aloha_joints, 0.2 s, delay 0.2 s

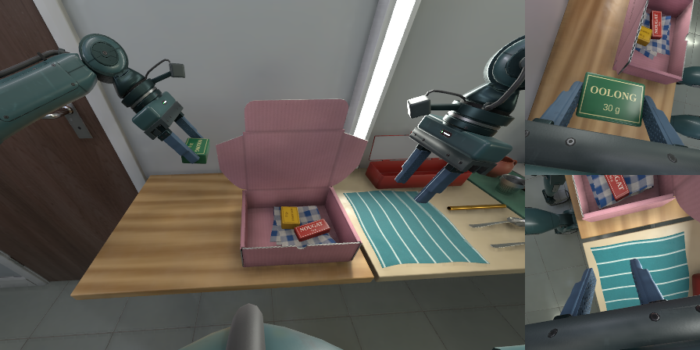R joints 110 75 -88 113 -67 100 -48, 370 -310 184, -1 21 -98, 100 1 0, 46. L joints 96 43 -77 86 117 -83 -41, 509 124 206, 0 -55 -83, -100 -4 2, 75. Torso joints 263. Base. Camera 116 -5 424, 79 -5 -61, -6 -100 0
[1.679, 0.744, -1.345, 1.499, 2.040, -1.449, -0.713, 0.68, 1.926, 1.311, -1.538, 1.981, -1.166, 1.742, -0.836, 0.42, 0.263, 0.000, 0.000, 0.000]

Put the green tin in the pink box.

[1.851, 0.731, -1.290, 1.670, 2.116, -1.575, -0.461, 0.66, 1.927, 1.310, -1.537, 1.980, -1.165, 1.743, -0.836, 0.42, 0.262, 0.000, 0.000, 0.000]
